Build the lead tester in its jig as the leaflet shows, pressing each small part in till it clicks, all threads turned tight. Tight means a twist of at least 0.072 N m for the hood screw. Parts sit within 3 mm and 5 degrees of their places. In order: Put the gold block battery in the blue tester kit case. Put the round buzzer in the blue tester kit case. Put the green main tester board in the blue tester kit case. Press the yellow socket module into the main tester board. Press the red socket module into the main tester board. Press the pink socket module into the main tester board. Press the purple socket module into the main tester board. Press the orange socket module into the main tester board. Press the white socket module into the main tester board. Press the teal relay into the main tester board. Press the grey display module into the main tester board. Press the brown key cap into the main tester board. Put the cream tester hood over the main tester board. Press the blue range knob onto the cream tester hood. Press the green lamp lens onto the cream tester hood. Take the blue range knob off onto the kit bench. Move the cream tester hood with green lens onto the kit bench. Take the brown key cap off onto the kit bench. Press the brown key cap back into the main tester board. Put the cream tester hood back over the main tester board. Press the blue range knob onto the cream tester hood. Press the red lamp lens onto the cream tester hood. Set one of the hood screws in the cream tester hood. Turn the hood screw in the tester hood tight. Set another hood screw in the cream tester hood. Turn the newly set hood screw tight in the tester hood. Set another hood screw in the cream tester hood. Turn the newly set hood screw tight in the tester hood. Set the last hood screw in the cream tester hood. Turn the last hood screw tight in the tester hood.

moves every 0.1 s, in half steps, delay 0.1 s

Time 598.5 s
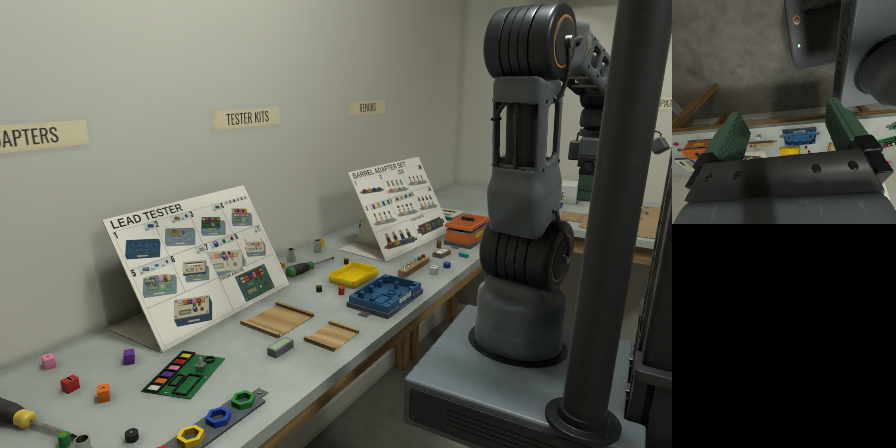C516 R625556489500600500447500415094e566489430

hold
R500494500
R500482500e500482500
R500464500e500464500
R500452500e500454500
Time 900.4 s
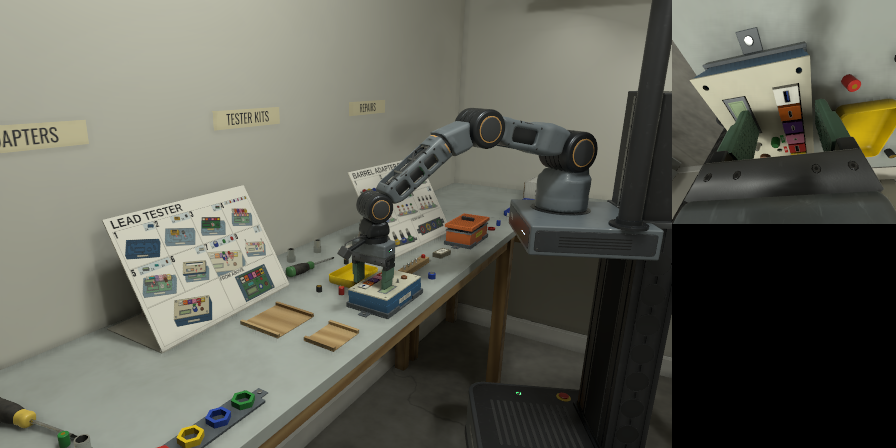C516 R523624543499600500419500558071e590530570

hold
R509478509
R523458520
R545462540
R568482557
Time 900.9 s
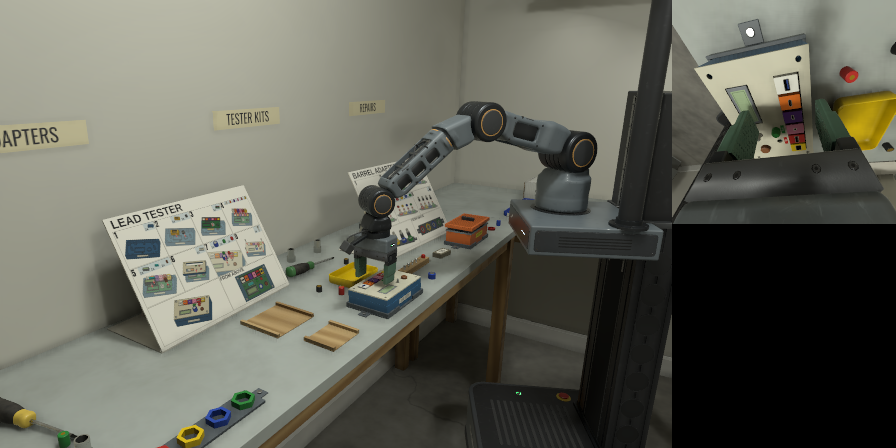C516 R528618547499600500419499558071e593519572

R581496566
R583502569500500498465
R583508571
R581510570
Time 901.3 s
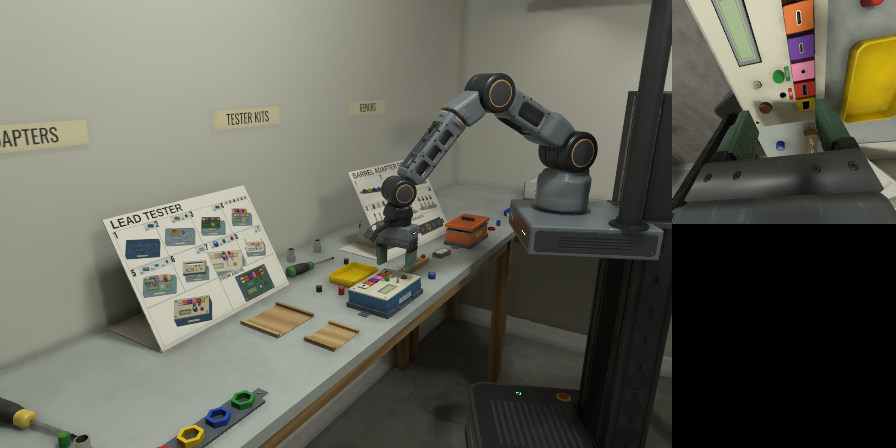C516 R543618560499600499419500558071e599505579

R581510568
R579512566502502498500
R568514557
R555516546
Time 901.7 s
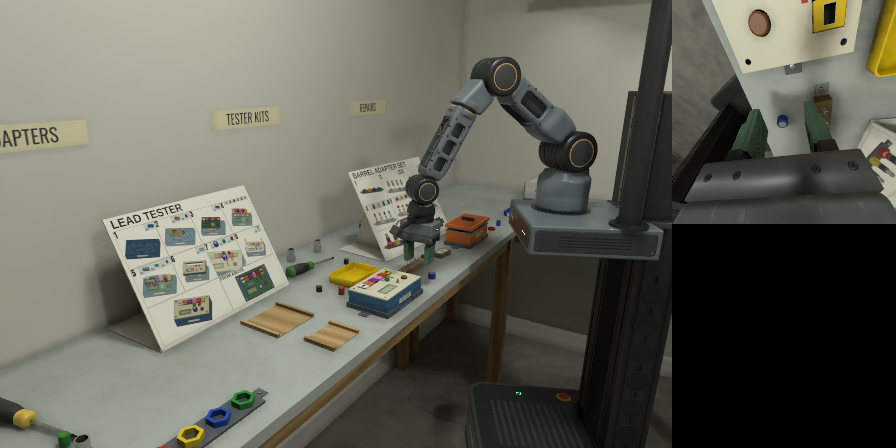C516 R562620575500600500419500559036e603497585

R538520531
R523524518
R509516509
hold
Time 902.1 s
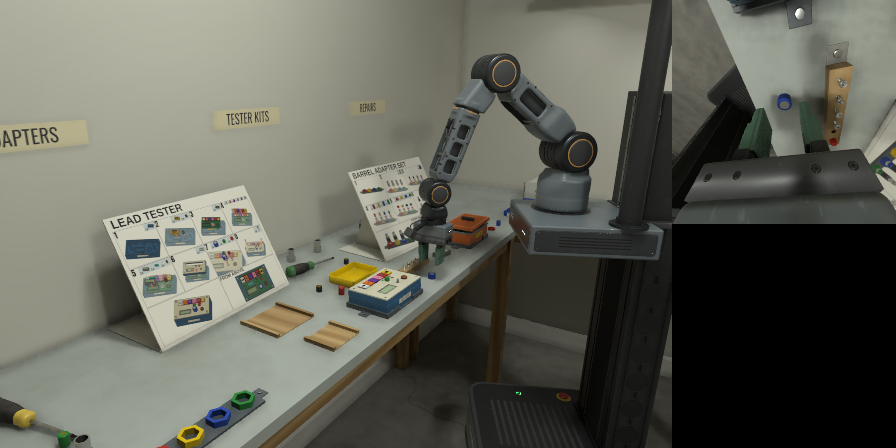C516 R568624580500600500419500559036e602498587

R500500500
hold
hold
hold
R500522500
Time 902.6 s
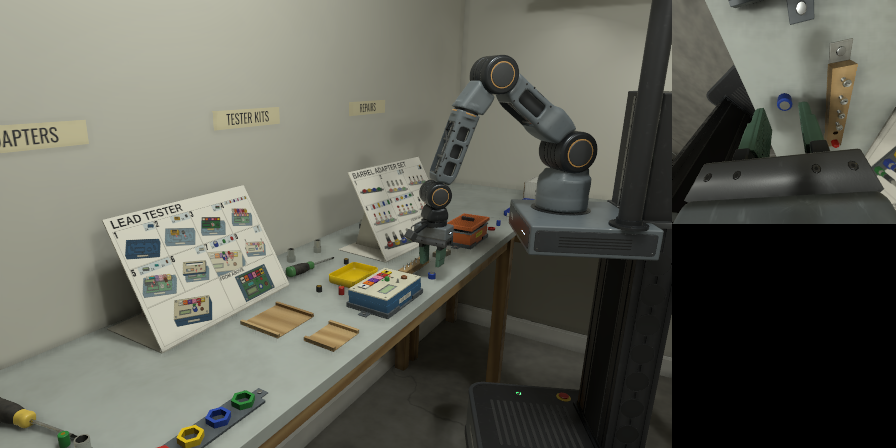C516 R568624580500600500419500559036e602498587

R498544498
R498548498
R498536500
R500518502
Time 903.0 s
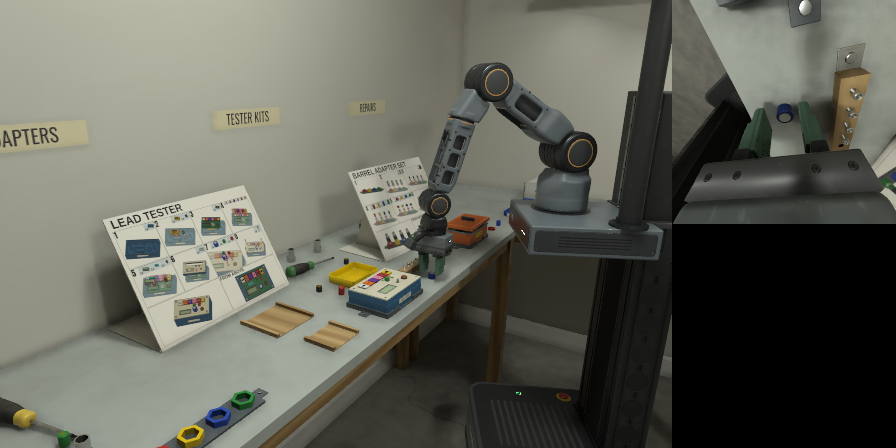C516 R567632579500600500419500559036e597505586

hold
R500500500
hold
hold
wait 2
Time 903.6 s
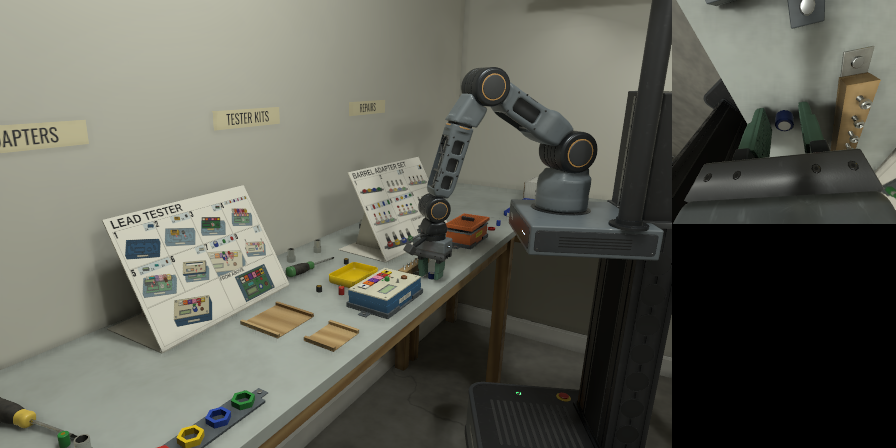C516 R567634580500600500419500559036e597505586

R500500500500498500464
hold
hold
hold
hold
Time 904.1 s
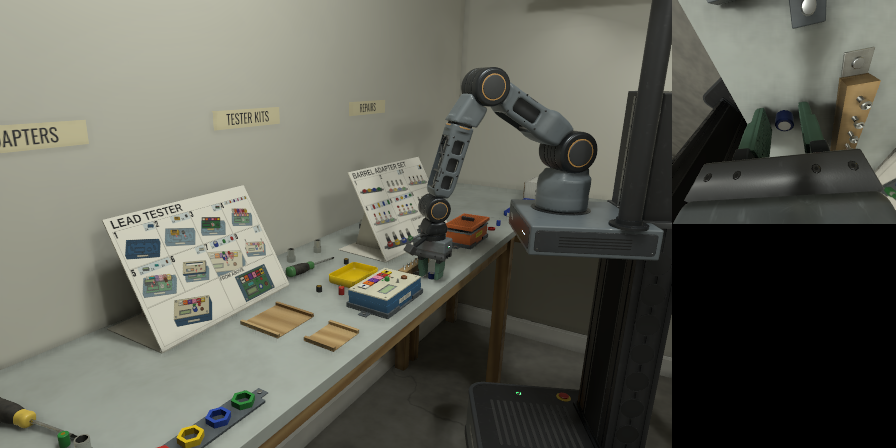C516 R567634580500600500419500558031e597505586

hold
hold
hold
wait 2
R500472498
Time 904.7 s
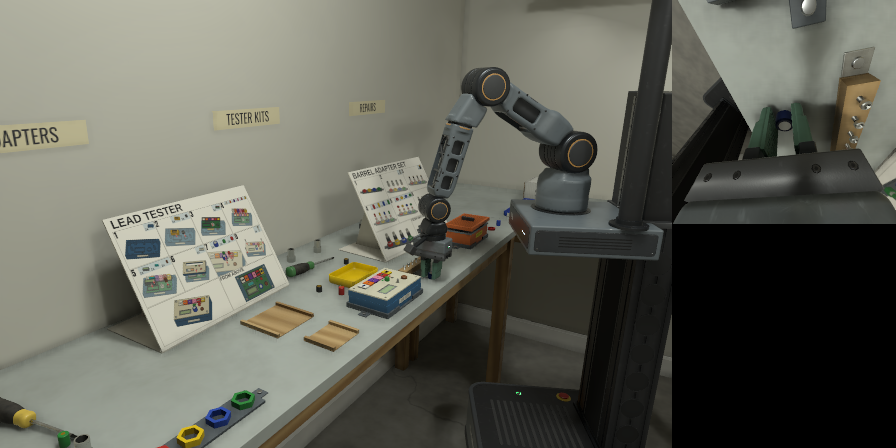C516 R567634580500600500419500558020e597505586

R496446496500498500500
R487436483500484500500
R478444470500466500500
R471458462500452500500
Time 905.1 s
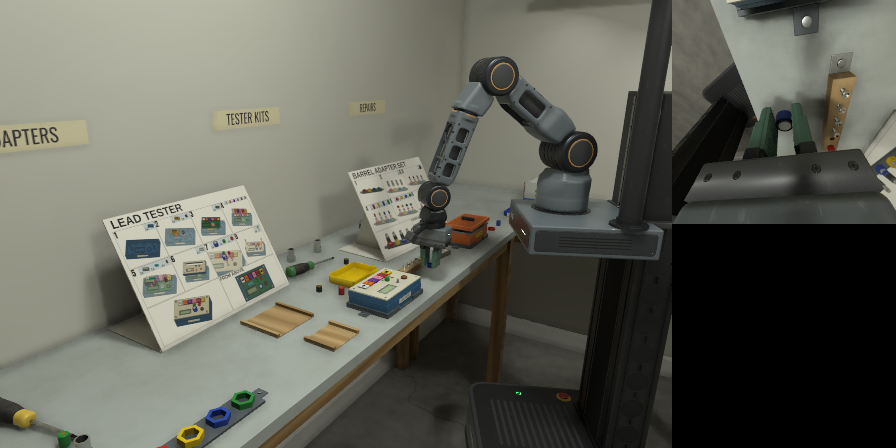C516 R565622576500600500412500548020e603497585

R473472464500446500500
R473482464500442500500
R471486462500442500500
R471490462500442500500
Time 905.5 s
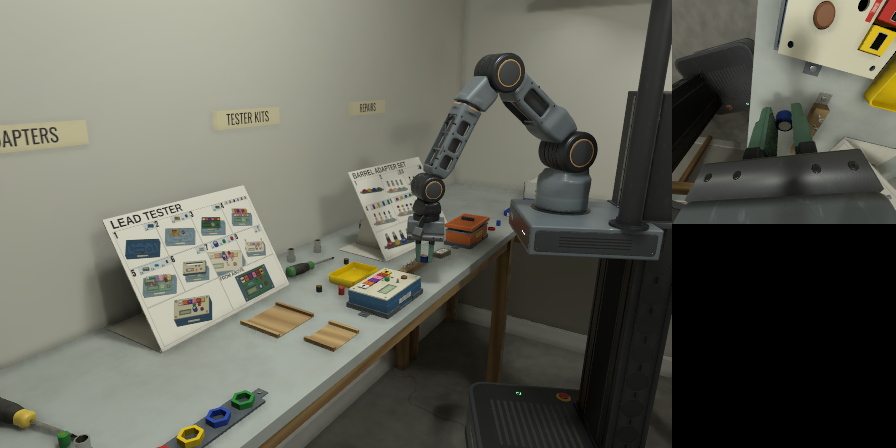C516 R558617567500600500400500503020e604497582

R469492461498442500500
R469494461498442500500
R469494461500442500500
R471494462500442502500
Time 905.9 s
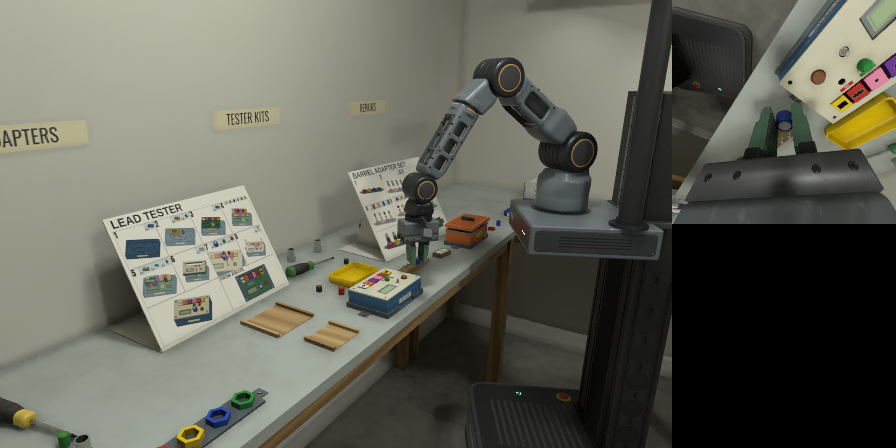C516 R551616559500600500408500460020e602501578

R471496460500442500500
R471496462500444500500
R471498464500446500500
R471498462498454500500
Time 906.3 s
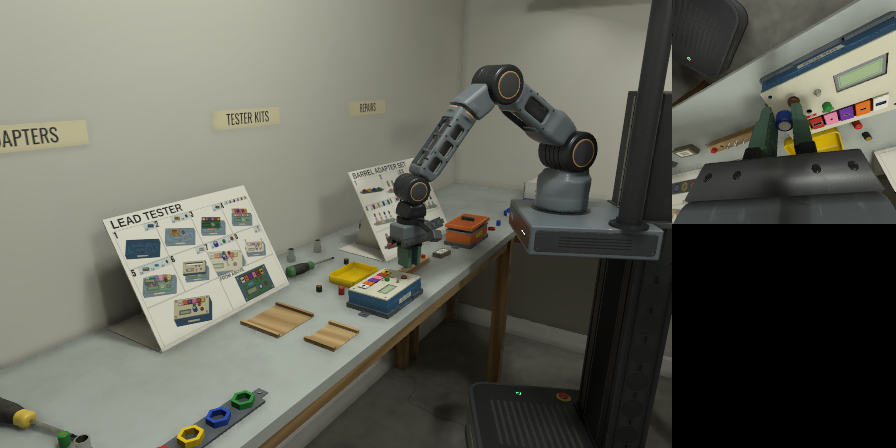C516 R546615552500600500428500430020e601505574

R471500464498464500500
R476506470500480502500
R486512479
R493510489
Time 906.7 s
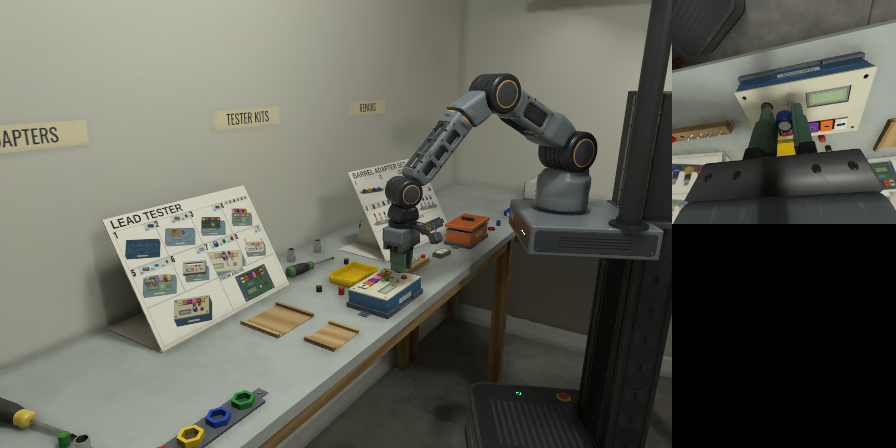C516 R541616545500600500441500419020e599510571

hold
hold
hold
hold
R498510500500500498500
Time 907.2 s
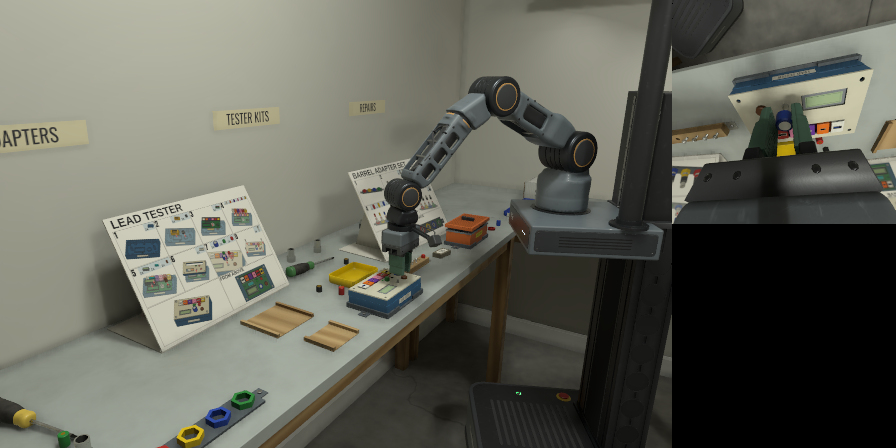C516 R540617545499600500441499419020e598511571

R498518500
hold
R500504500
hold
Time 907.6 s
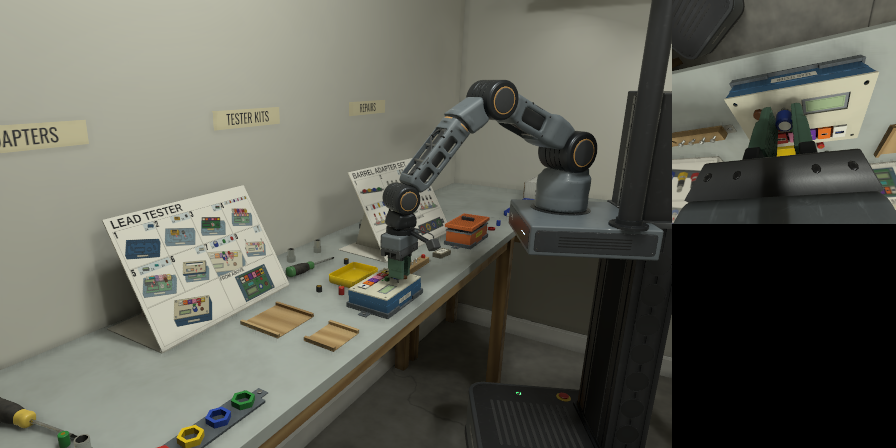C516 R540619545500600500441500419020e597513570

hold
hold
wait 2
R500500500502498500500
R502502498
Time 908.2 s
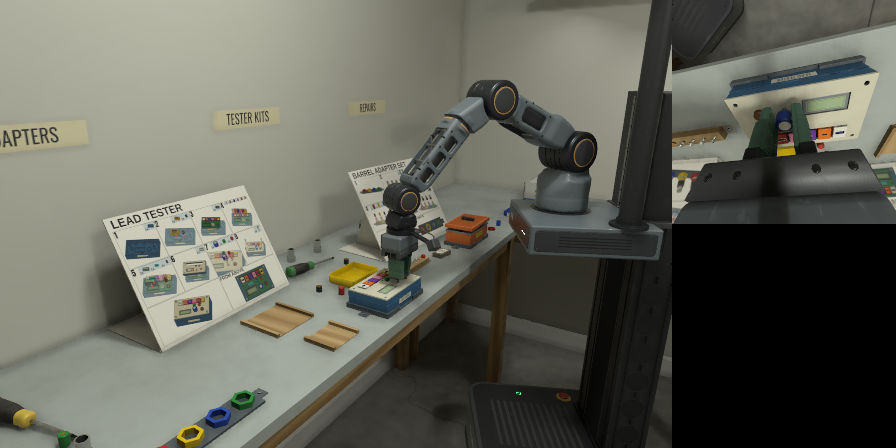C516 R540619545500600501442501419020e597513570

R500504498
R500504500
R498504502
R500504502
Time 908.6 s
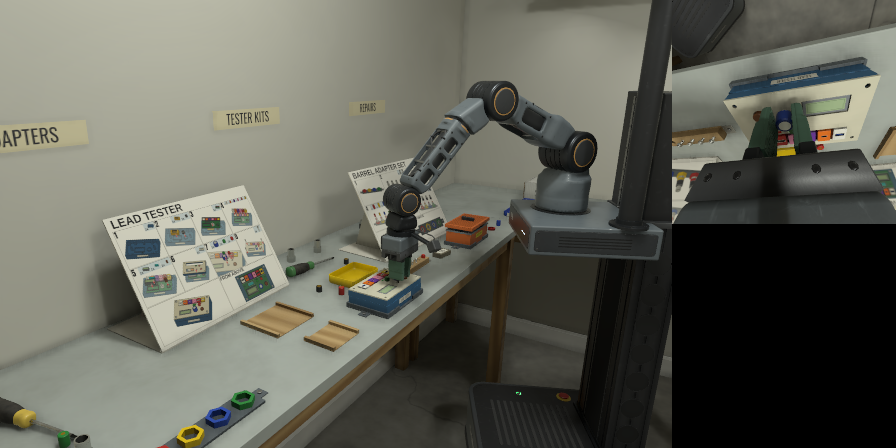C516 R540620544500600501442501419020e597513570

R500510502
R500514500
R500516500
R500518500
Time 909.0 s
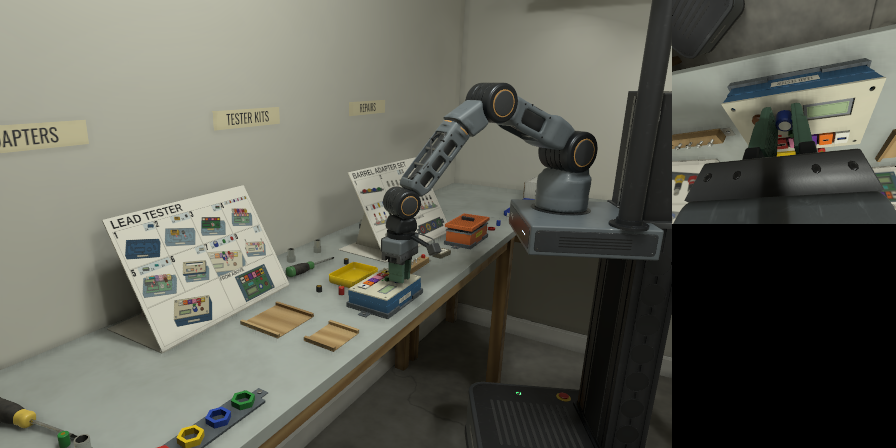C516 R540622545500600501442500419020e597515570

R500524500
R500530500
hold
R500530502
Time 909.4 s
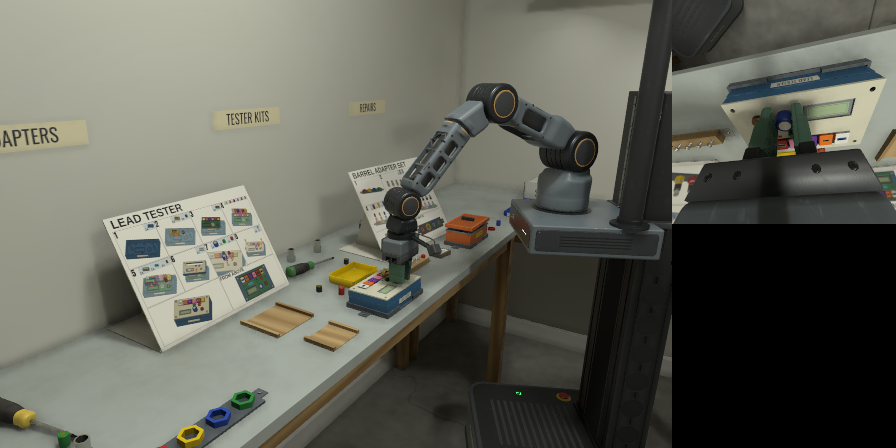C516 R540622544499600501442500419020e596515569

hold
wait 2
R500518500
R500508500
R500504500
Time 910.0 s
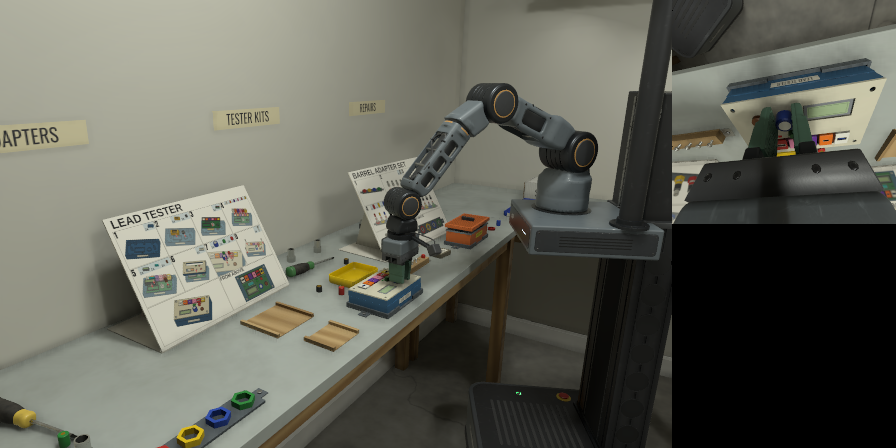C516 R540622544500600501442500419020e597515570

R500500500500500498513
hold
hold
hold
hold
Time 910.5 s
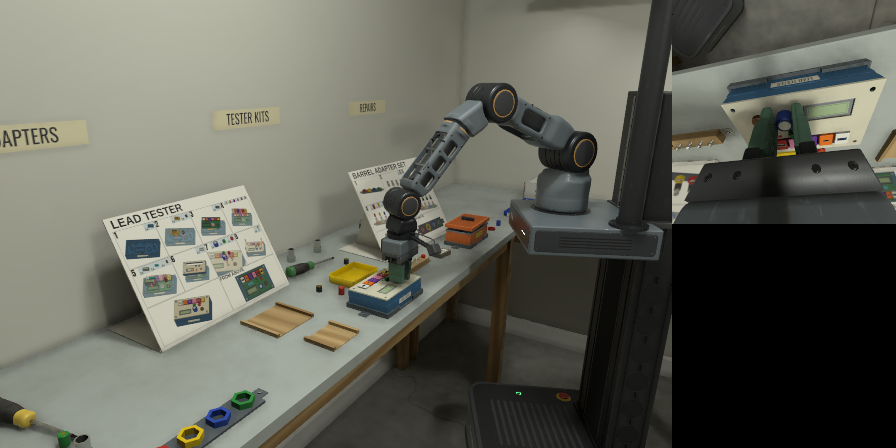C516 R540622544500600501442501419033e597515570

hold
hold
hold
R503476512
R510458529
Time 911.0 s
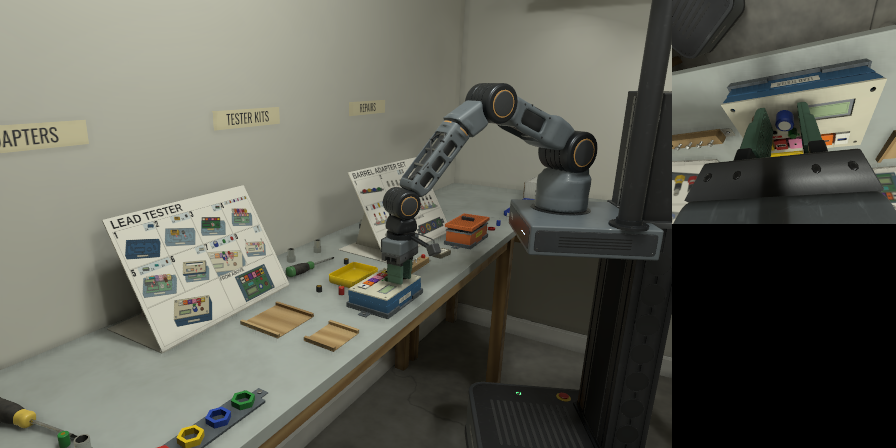C516 R540620545501600501442501419033e597513570

R521462560
R531484587
R534500601
R536506603500500500494
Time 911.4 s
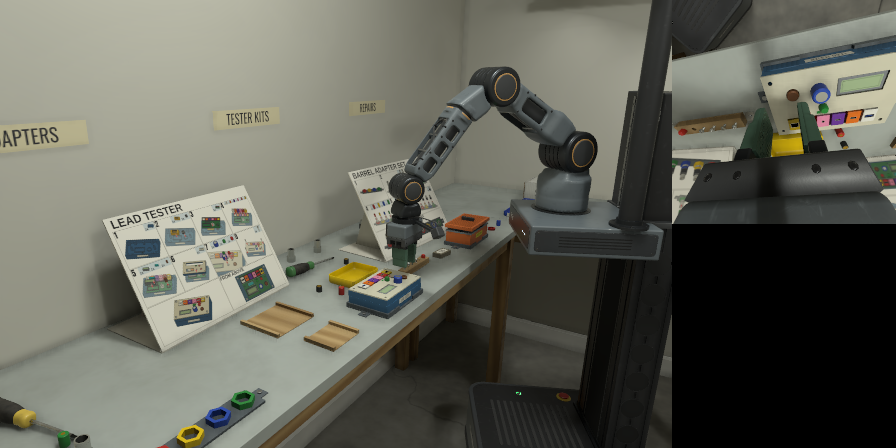C516 R547616564500600501442501419033e600503579

R538508603
R538510603500500500500
R536510603
R536510603
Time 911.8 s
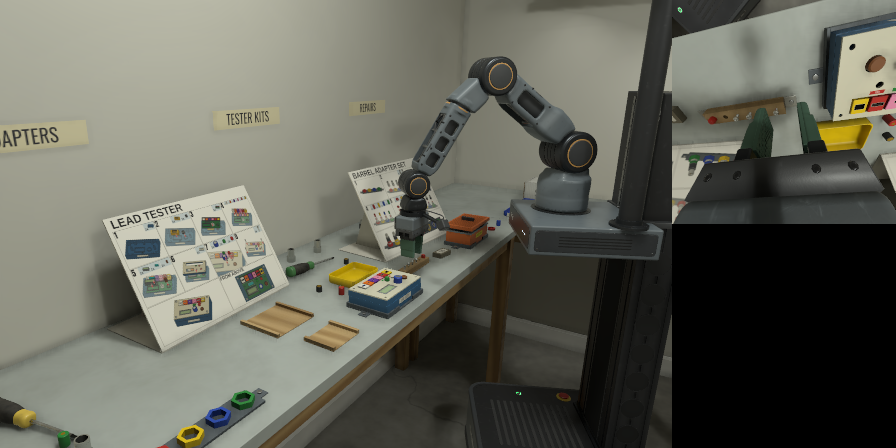C516 R554617584500600500442500419027e602498590

R536512601500500500500
R536514599
R531516589
R526516572
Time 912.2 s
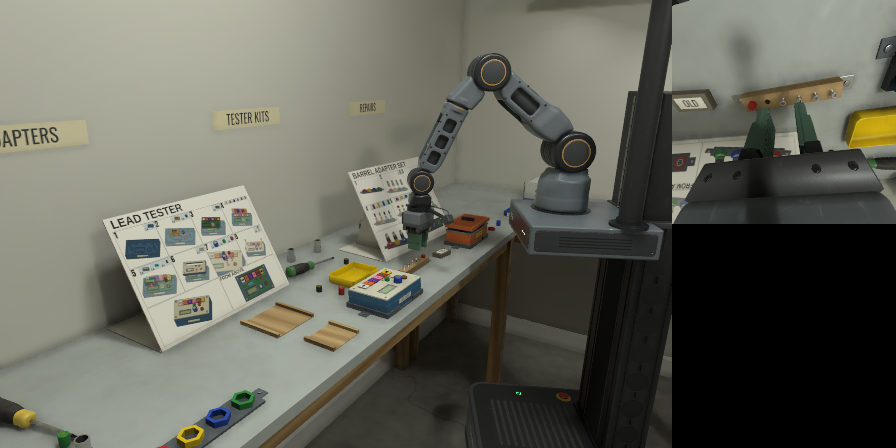C516 R563621606500600499442499419027e603496602

R518520550
R510522529
R505514512
R502504504
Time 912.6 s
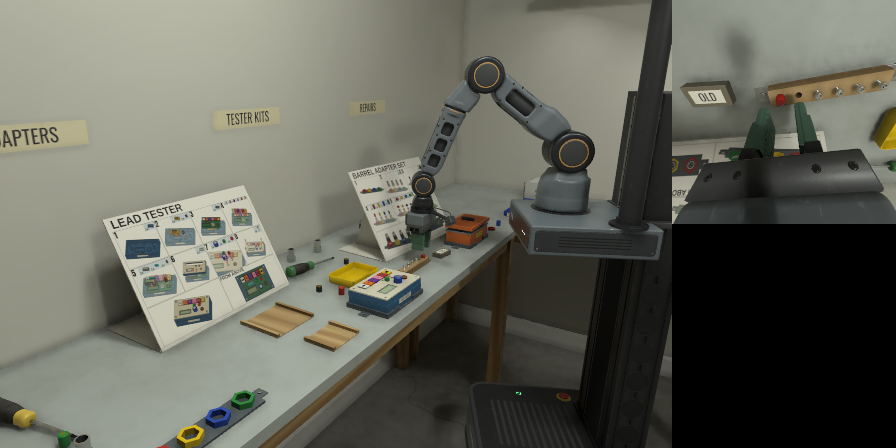C516 R565624612500600500442500419027e601498607

R500500500
hold
hold
hold
R500514500
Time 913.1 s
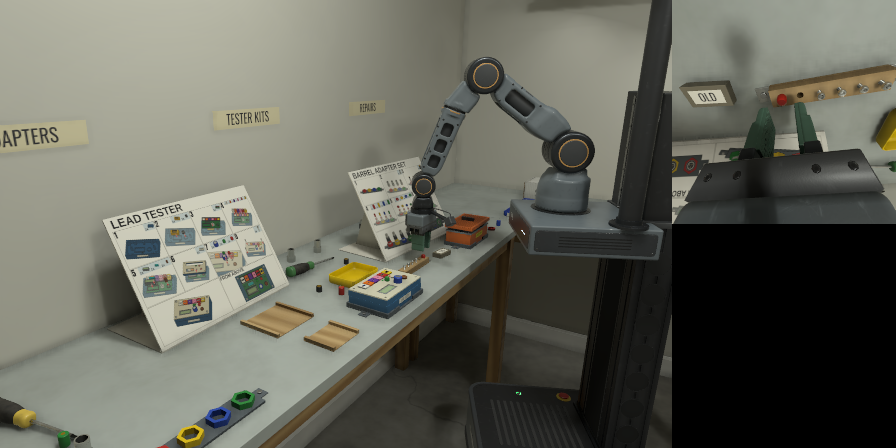C516 R565624612500600500442500419027e601498607

R502528500
R502530500
R500522500
R500512500500502500500
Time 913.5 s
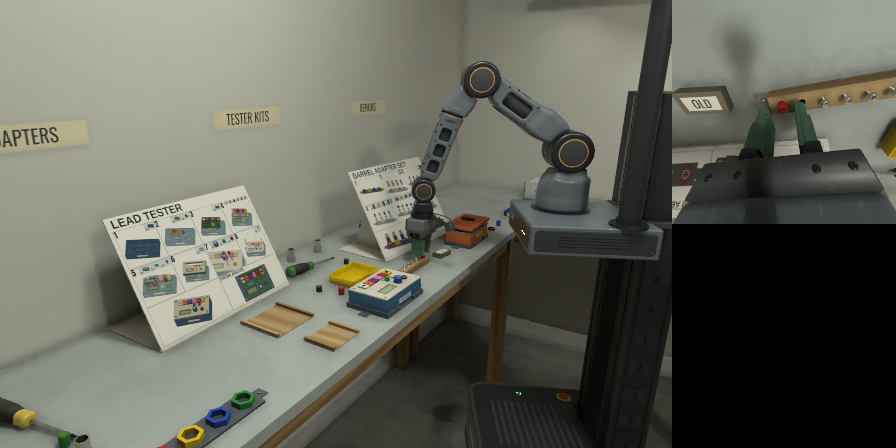C516 R565629612500600500442500419027e598502607

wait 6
R500500500500500500473
hold
hold
hold
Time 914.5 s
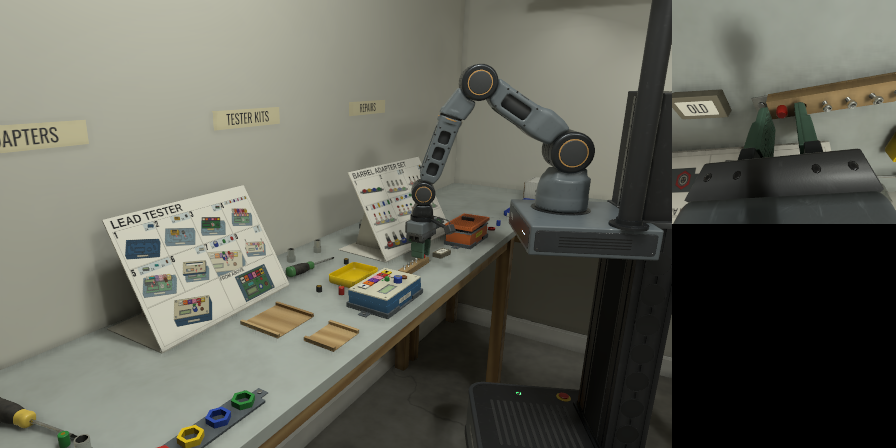C516 R565630612500600500441500419027e598502607

hold
hold
hold
hold
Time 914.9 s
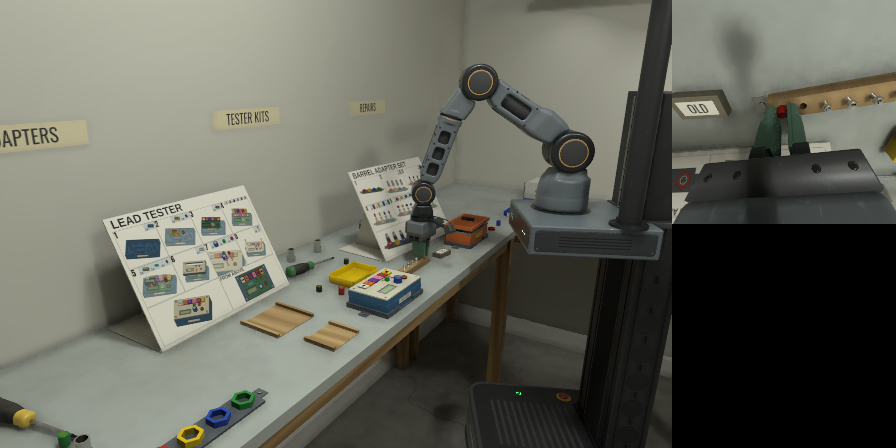C516 R565630612500600500441500419011e598502607

hold
hold
R498474498
R495448490500502500500
R483442461500512500500
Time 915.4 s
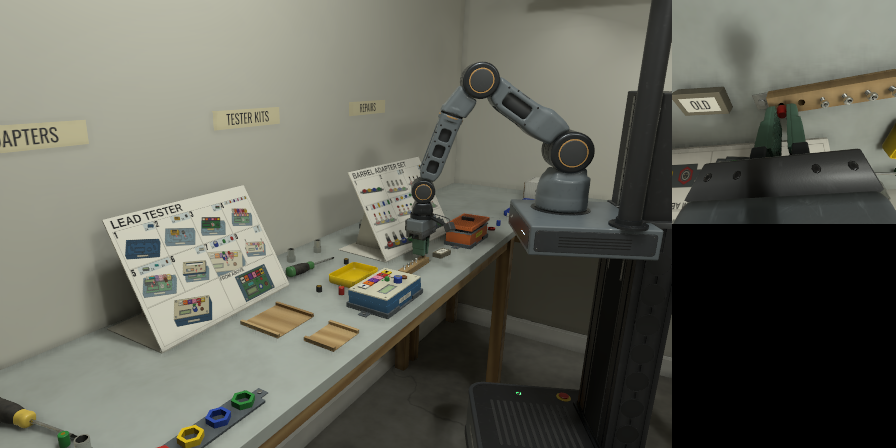C516 R564625611500600500441500419011e601499606

R469452433500524500500
R458468417500540500500
R457480410498552500500
R457488408498556500500
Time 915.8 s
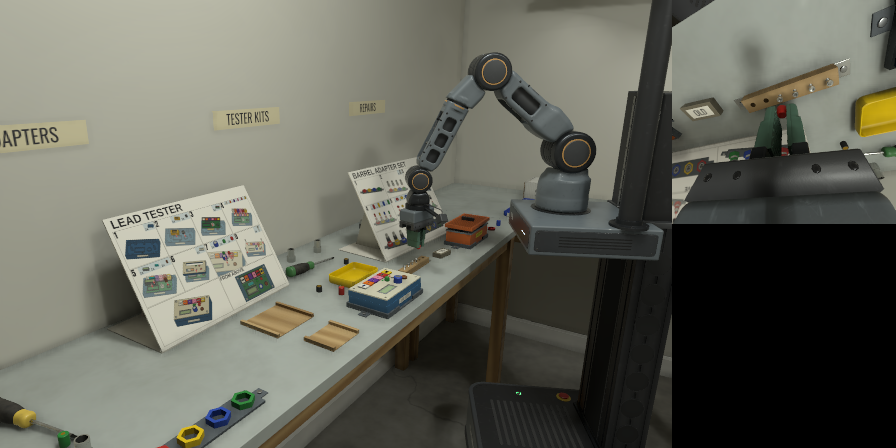C516 R557617595500600500421500438011e602496596

R455492408500558500500
R457494410500558500500
R457494410498558500500
R457494410498558500500
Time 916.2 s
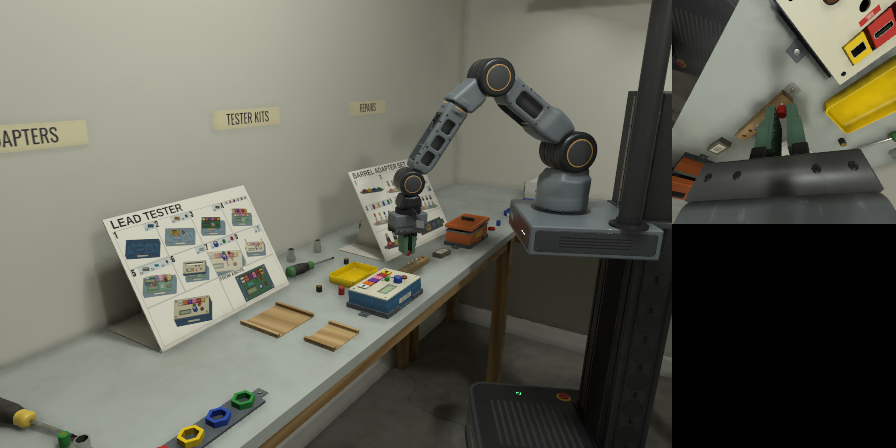C516 R547616575500600500403500476011e600501586

R458496415500554500500
R464500425500542500500
R471502438500528502500
R479508456500514502500
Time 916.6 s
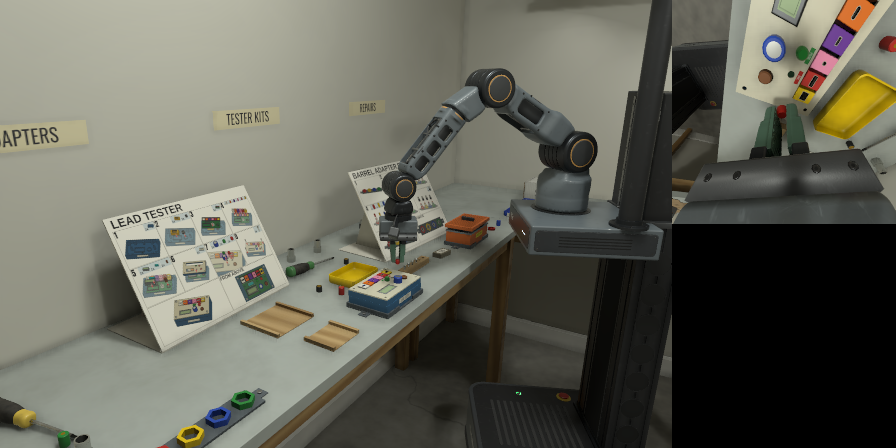C516 R539615559500600500400500508011e598507578

R486512473
R493510489
R498504498498500500500
R500500500
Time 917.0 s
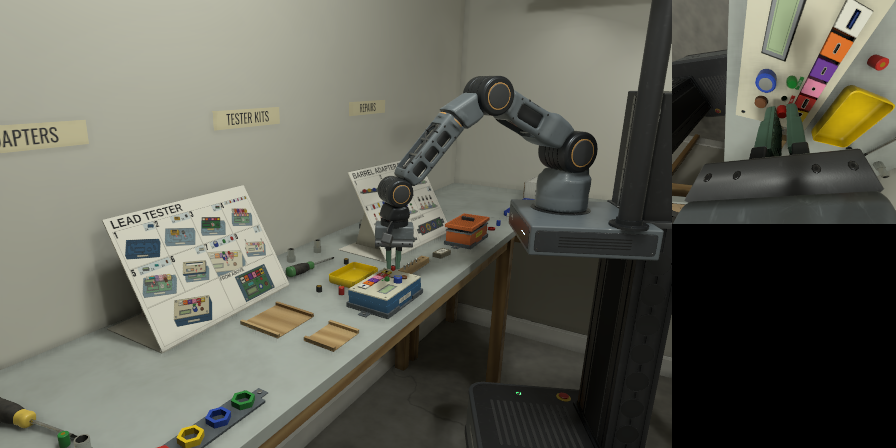C516 R537617555500600500400500510011e596510576

hold
hold
R498510500
R496518502
R498520502
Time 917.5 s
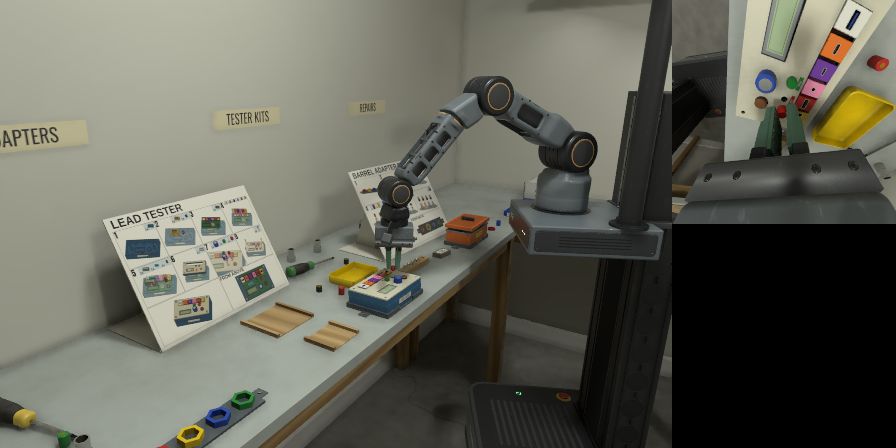C516 R537619555500600500400500510011e595512576

R500516500
R500508500
hold
hold
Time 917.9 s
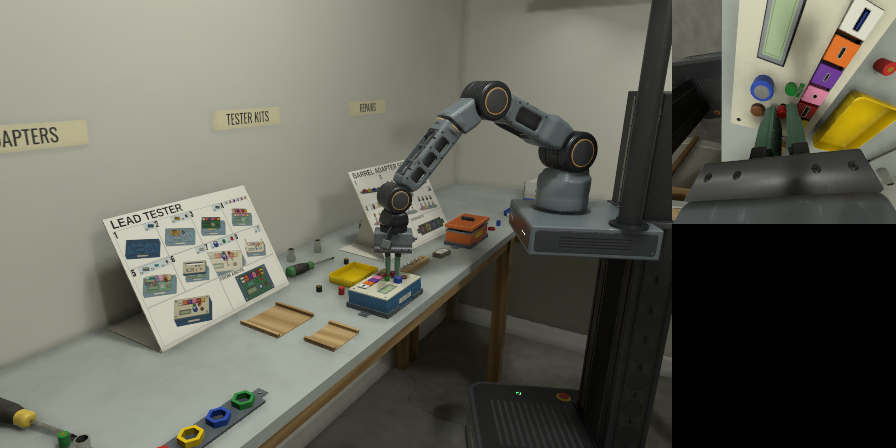C516 R537621555500600500400500509011e595513576

hold
R500500500
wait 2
R500502500500502500500
R500506500502502500500
R500506500
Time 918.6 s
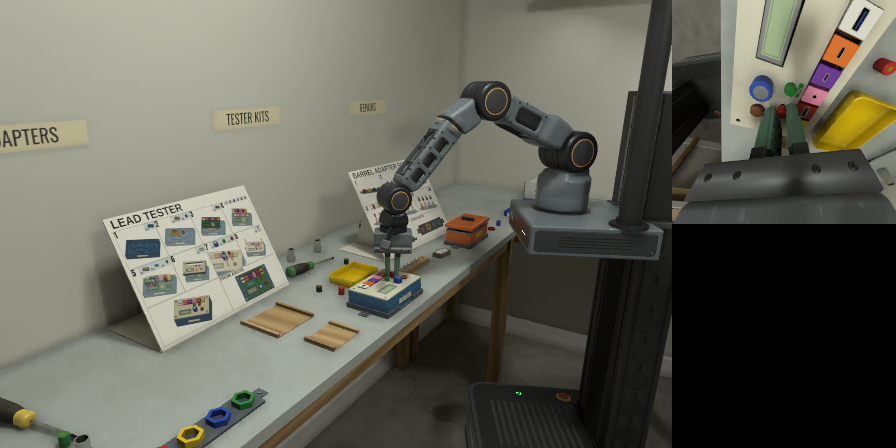C516 R537622555500600500401500510011e595514576

R500504500
R500504502
R500504502
R500510500
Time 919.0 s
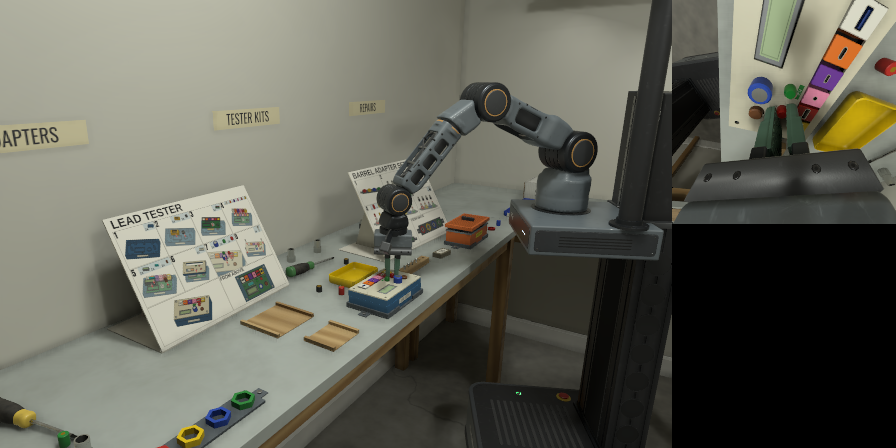C516 R537622556500600500401500510011e594514575

R500518500
R500524500
R502530500
R502532500
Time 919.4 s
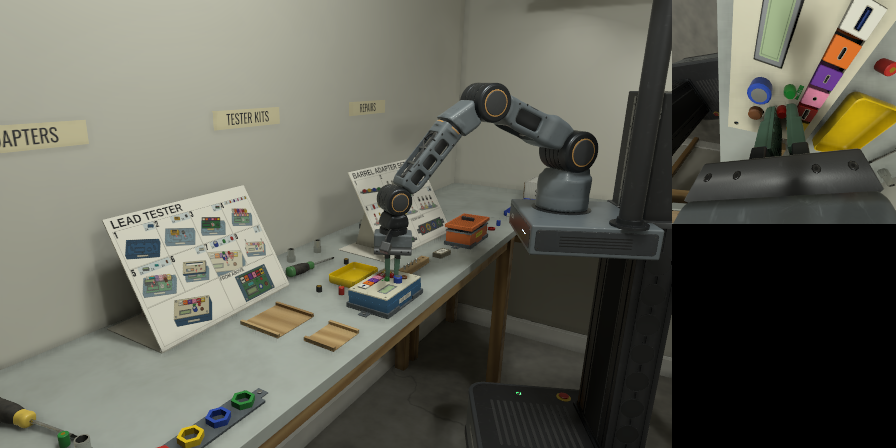C516 R537623555499600500401499510011e594515575

hold
hold
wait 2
R500518500
R500510500
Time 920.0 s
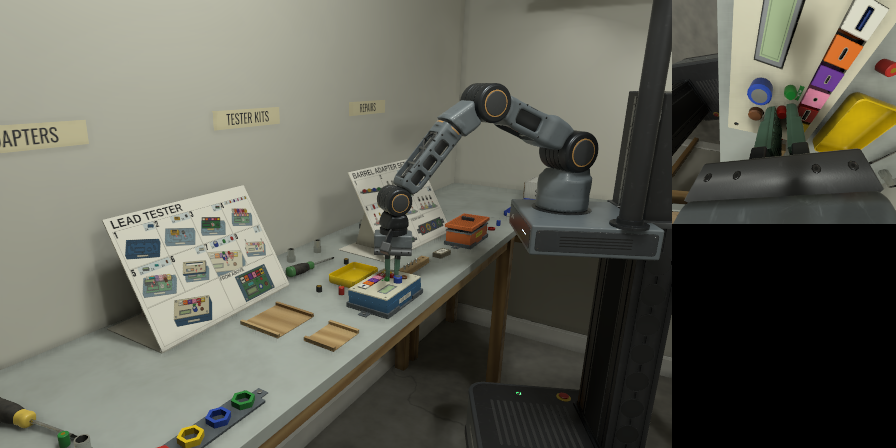C516 R537623555499600500401500510011e594515575

R500506500
R500502500500500500513
hold
hold
